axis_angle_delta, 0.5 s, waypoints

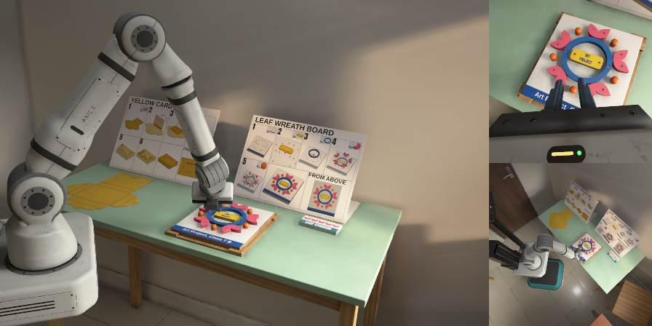R 508 183 876, 19 61 -77, 96 -29 0, 24. Camera 175 -1041 1488, 31 89 -35, 95 -31 4

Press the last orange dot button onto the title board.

position: -4.2 -3.0 7.6; rotation: 0.00 0.04 -1.00 0.3; gripper: 8.0
